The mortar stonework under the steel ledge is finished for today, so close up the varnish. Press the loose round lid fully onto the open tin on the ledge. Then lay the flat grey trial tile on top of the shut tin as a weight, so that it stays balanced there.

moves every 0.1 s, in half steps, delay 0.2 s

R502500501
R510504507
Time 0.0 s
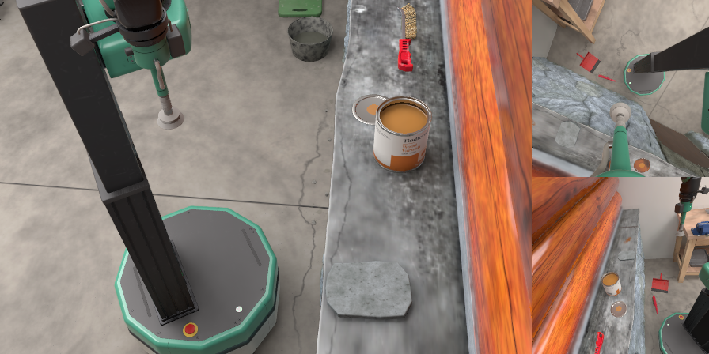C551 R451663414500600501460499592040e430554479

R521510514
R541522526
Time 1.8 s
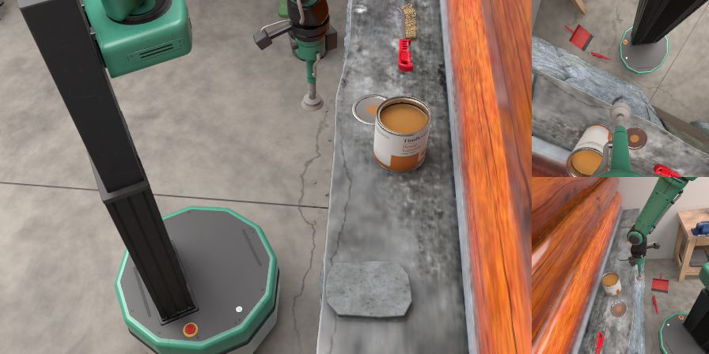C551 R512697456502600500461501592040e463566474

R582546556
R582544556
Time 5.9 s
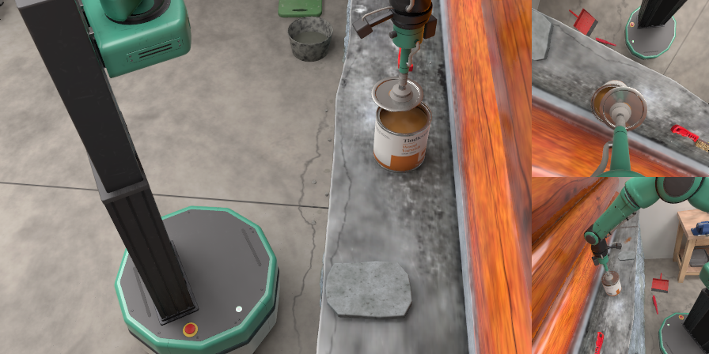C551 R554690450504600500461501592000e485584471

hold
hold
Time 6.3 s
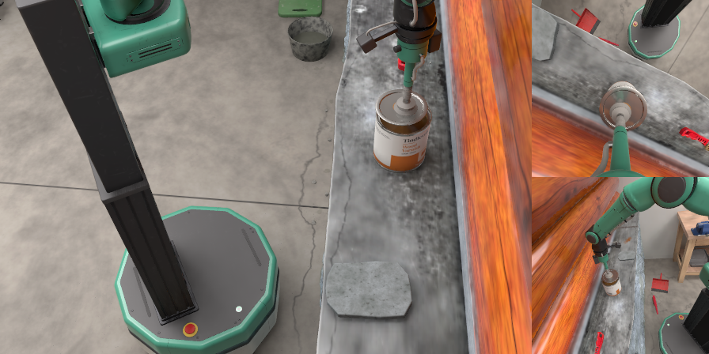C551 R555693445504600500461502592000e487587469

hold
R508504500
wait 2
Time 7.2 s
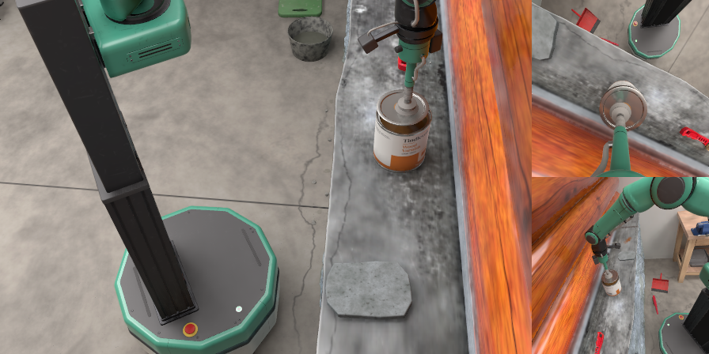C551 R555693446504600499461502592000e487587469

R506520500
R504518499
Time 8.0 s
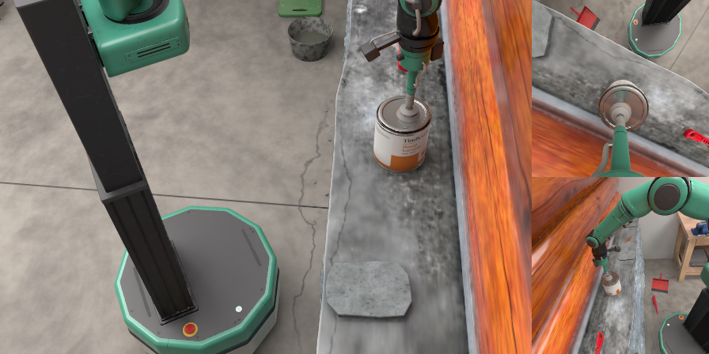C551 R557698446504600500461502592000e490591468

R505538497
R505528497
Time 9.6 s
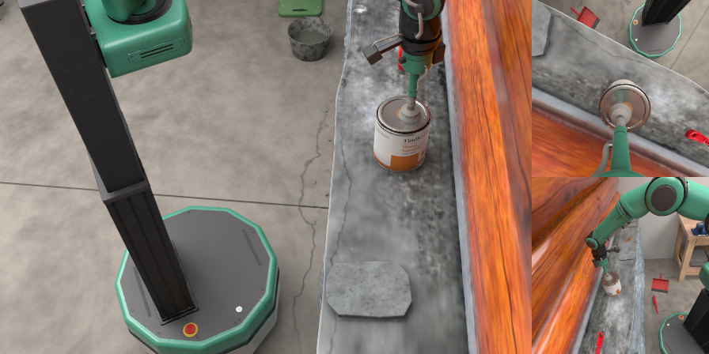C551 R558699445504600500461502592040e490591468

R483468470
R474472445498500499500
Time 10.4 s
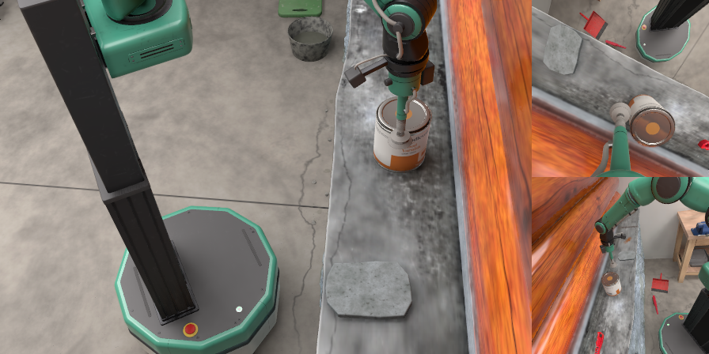C551 R548694422506600498461505592040e483587460

R464530407497500497500
R464534407
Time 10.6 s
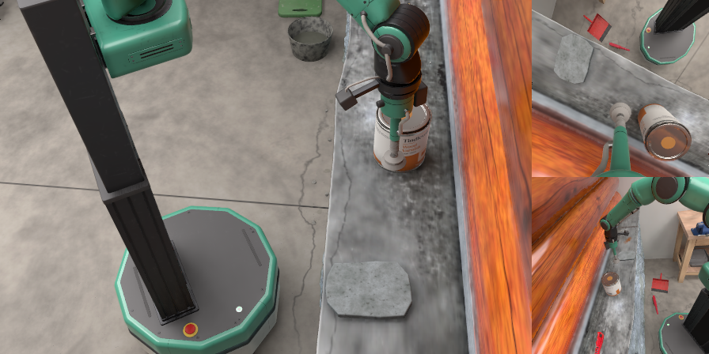C551 R544696412507600497461506592040e482590455

R465536409496500499500
R464538411496500499500
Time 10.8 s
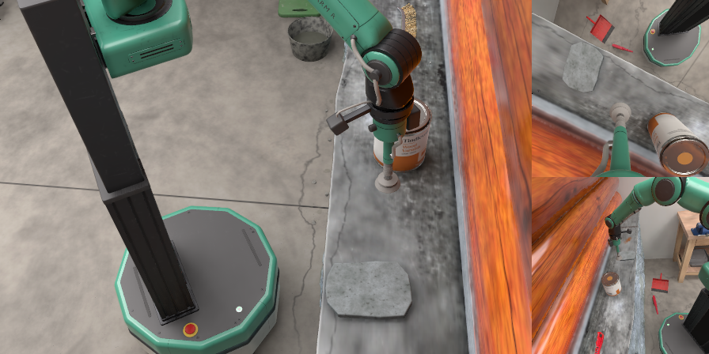C551 R541700402508600496461507592040e480593449

R464540411
R464542411496500499500
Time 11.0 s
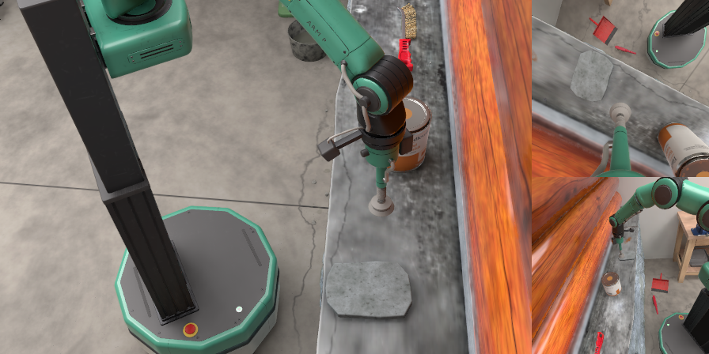C551 R538703395508600496461507592040e479598444

R469542419
R473542432
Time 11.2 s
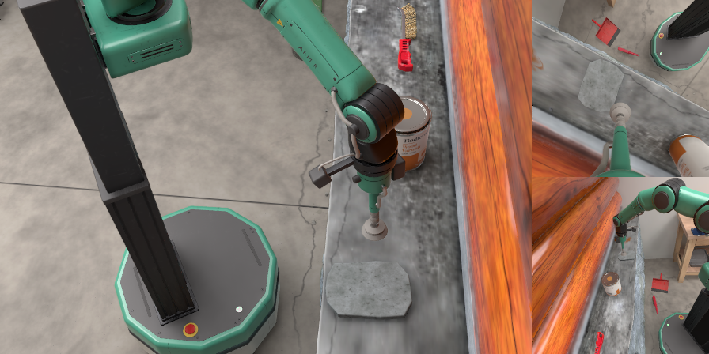C551 R534708383508600495461508592040e478603439

R483538458
R493532481
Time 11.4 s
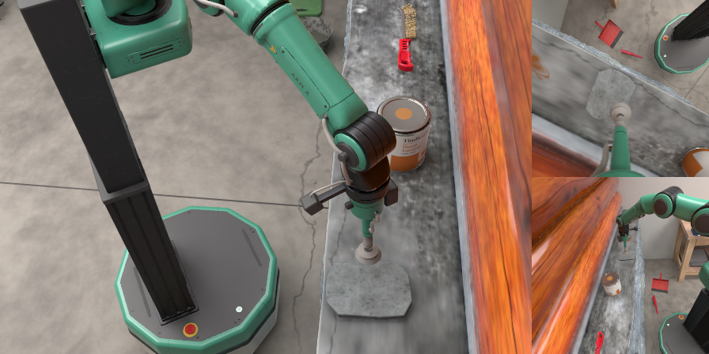C551 R531713374508599494460509591040e477611434

R499518496
hold
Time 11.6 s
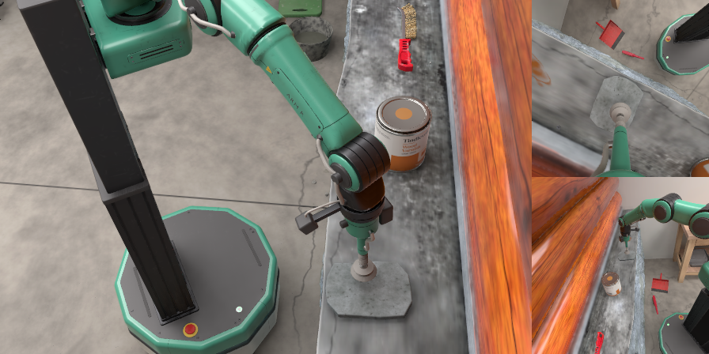C551 R529717370509599494460509591040e476617431

hold
hold
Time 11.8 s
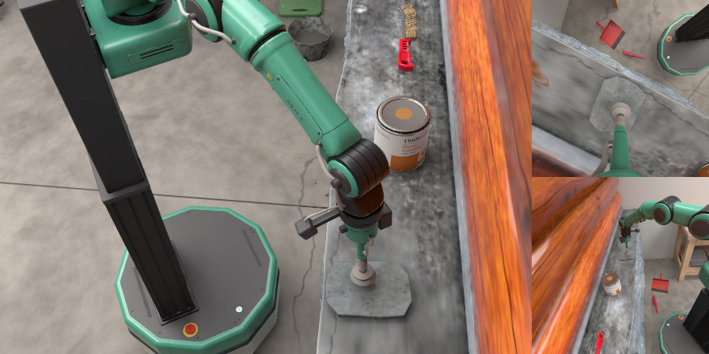C551 R529719370509599494460509591040e476620431

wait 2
R497496503
R495496505
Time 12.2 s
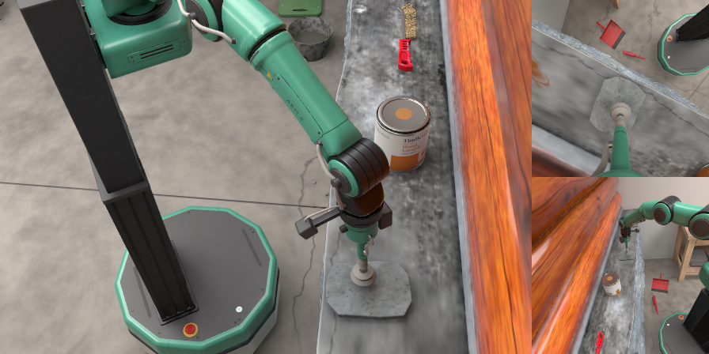C551 R529719370509599494460509591040e476620431

hold
hold
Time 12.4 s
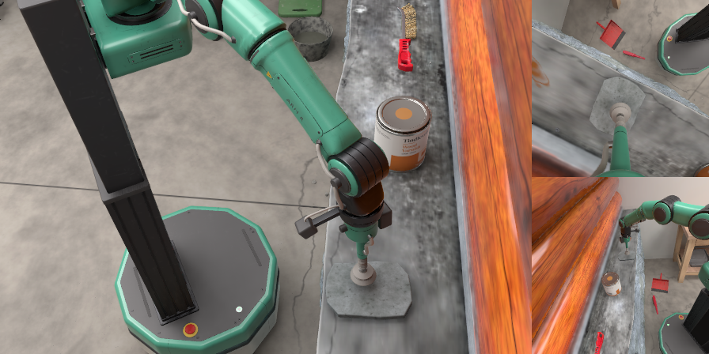C551 R529718370509599494461509591040e476619431

R499498502
R499498502500500500460
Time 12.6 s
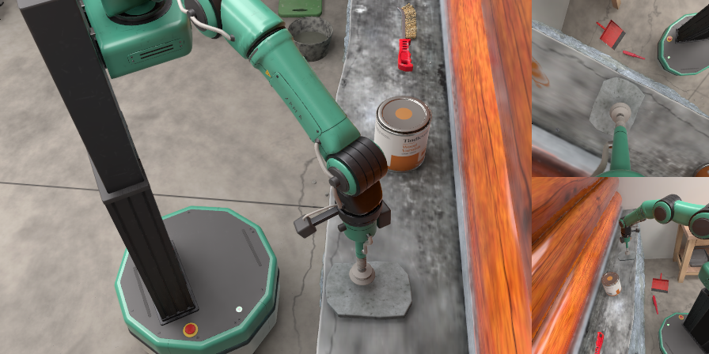C551 R528718370509599494461509591040e476618431

R501508502
R504526501
R504536501
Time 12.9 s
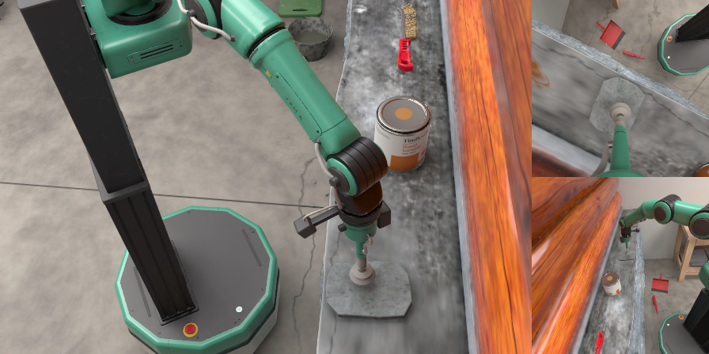C551 R529718370509599494461509591040e476618431

R501532502
R501520502
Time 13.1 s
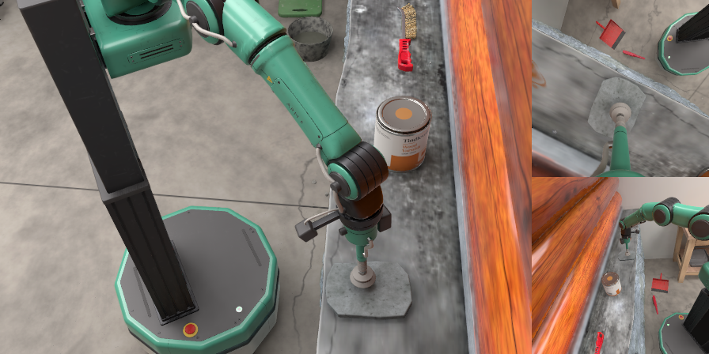C551 R529721370509599494461509591000e476621431

hold
R500498500
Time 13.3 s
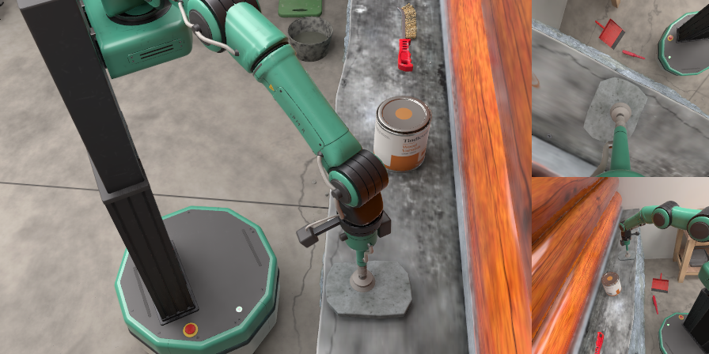C551 R529725370508599494460509591000e476624430

R506488493
R511470497
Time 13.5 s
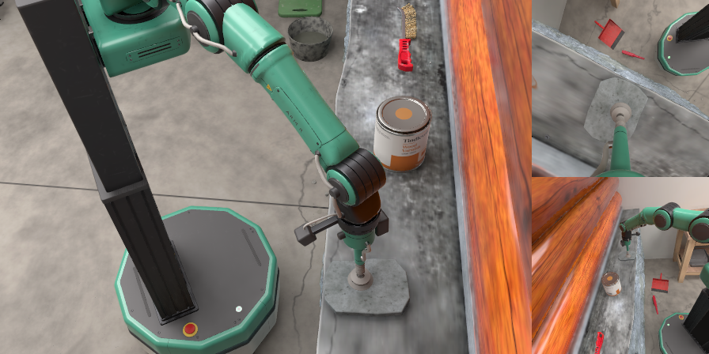C551 R528725371508599494460509591000e477626430

R513452512
R517436538
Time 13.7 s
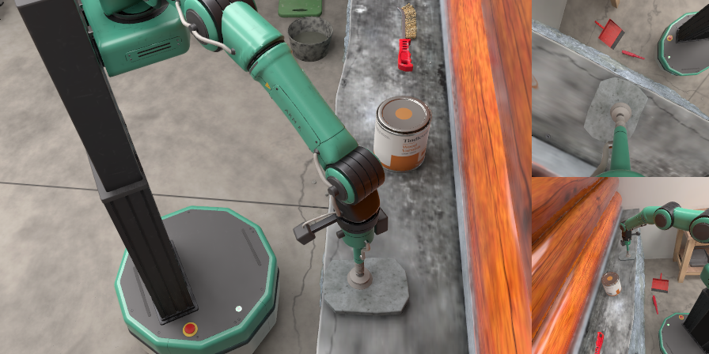C551 R528724371508599494460509591000e476626430

R520432562
R525430575
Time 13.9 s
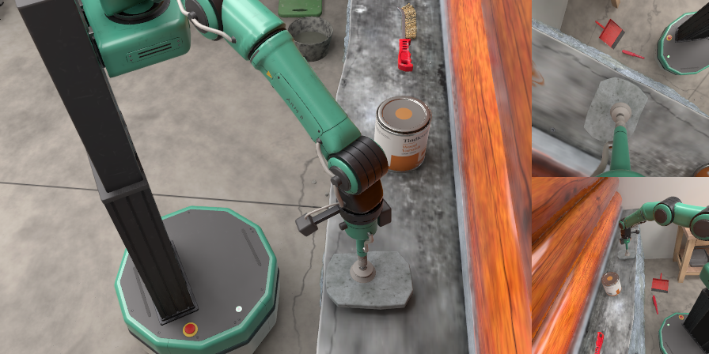C551 R529720372509599494461509591000e477620431

R528434580
R528436578502500501500
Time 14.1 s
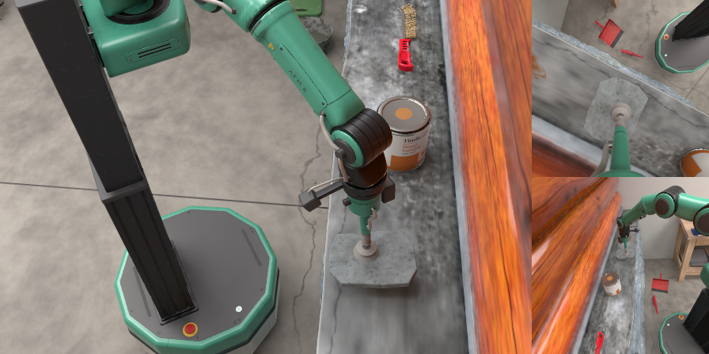C551 R531711380509599493461510591000e477610435

R528438578
R529440583502500501500
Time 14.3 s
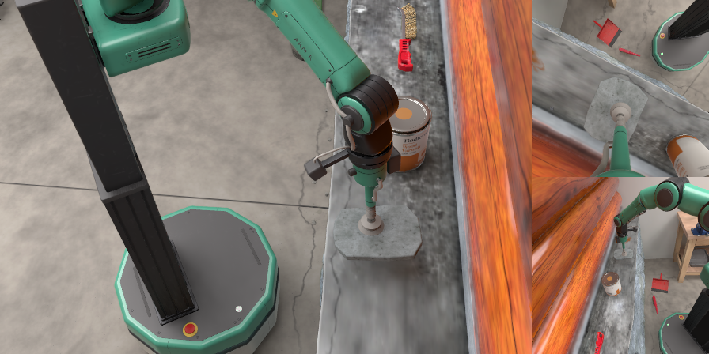C551 R534704389509599493461510591000e478601440

R530446587
R533454592
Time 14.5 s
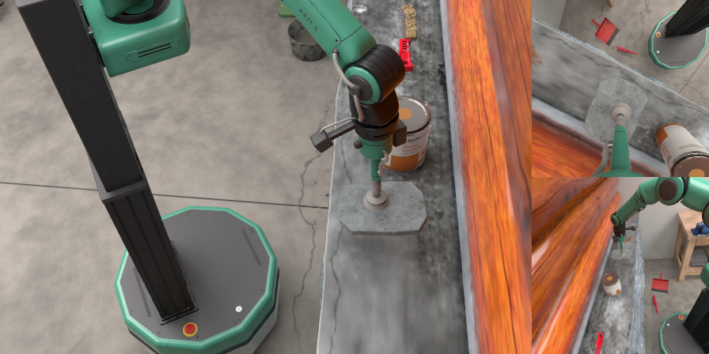C551 R536698397509599494461509591000e478595445

R533462592
R534474596502500501500
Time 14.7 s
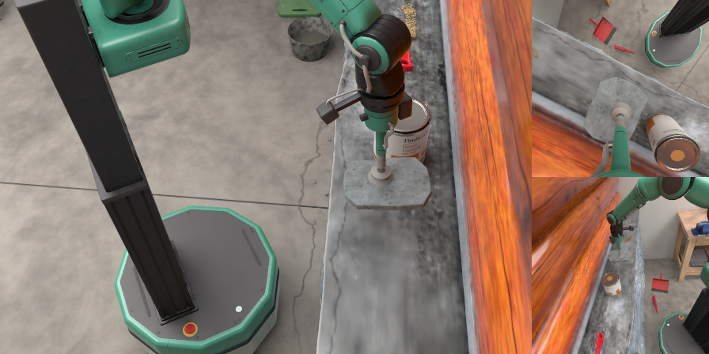C551 R539692407508599494461509591000e478589451

R535484597
R535492597
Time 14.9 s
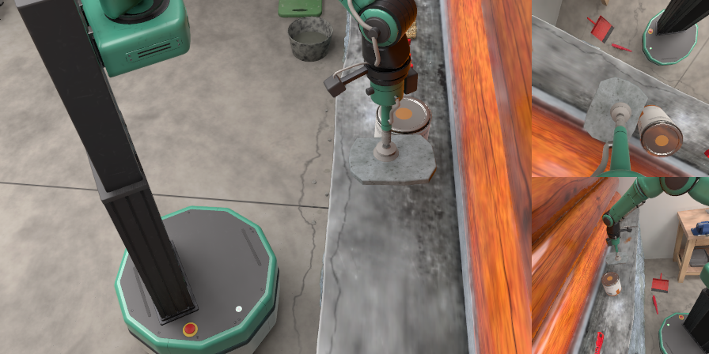C551 R541690415508599494461509592000e478585457

R537496599
R535498593
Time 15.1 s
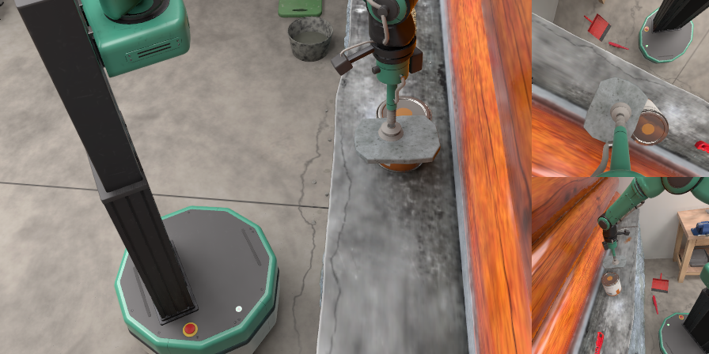C551 R545688425508600494461508592000e479582462

R531500583
R523504558
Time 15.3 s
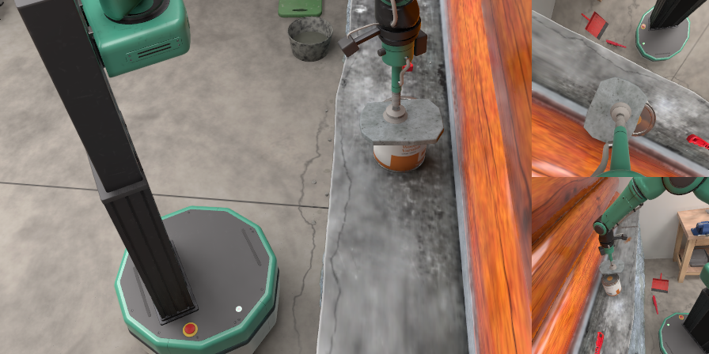C551 R549688438508600494461508592000e480581467

R516510533
R508512515
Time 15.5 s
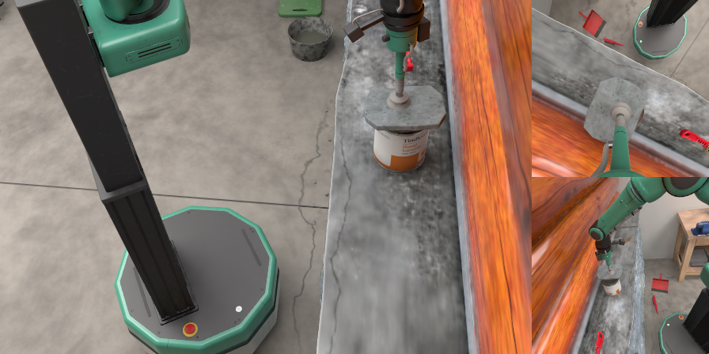C551 R551688446508600494461508592000e482581471

hold
hold
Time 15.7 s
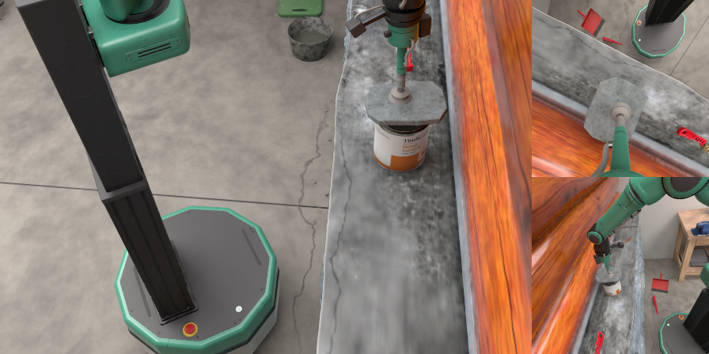C551 R552689449508600494461508592000e483581473

hold
hold
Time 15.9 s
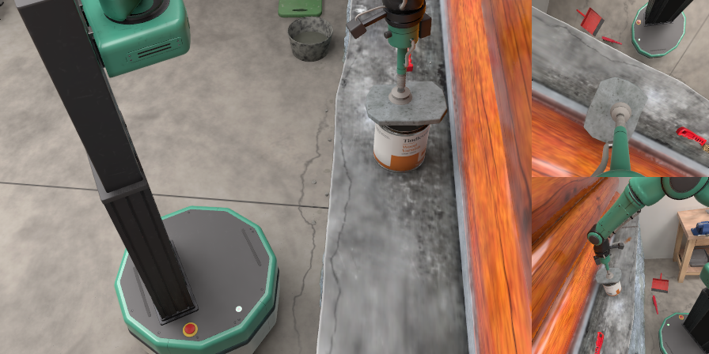C551 R553690449508600495461508592000e483581473

hold
R505500497
R508502494
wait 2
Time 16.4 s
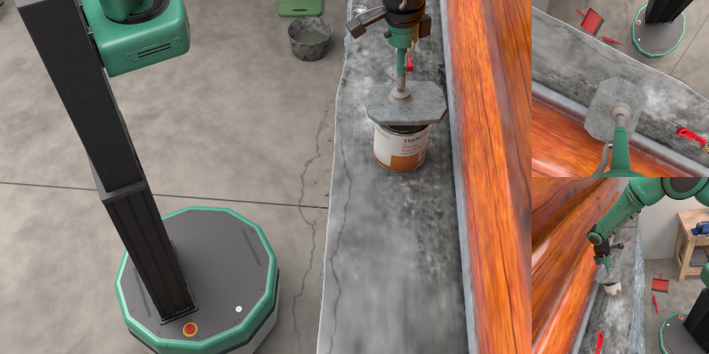C551 R552690449508600495461508592000e483582473

hold
R502500499
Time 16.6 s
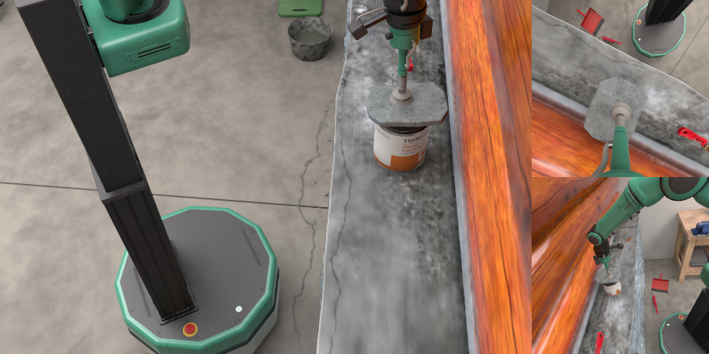C551 R553690449508600495461508592000e483582473

R502510501
R502518501
R502522501
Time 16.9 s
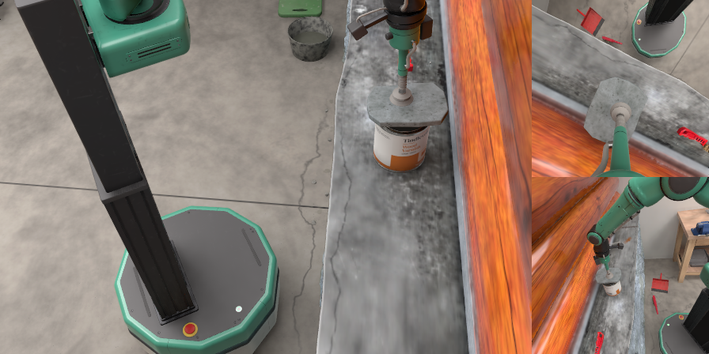C551 R553690449508600495461508592000e483582473

R504518499
R504512499
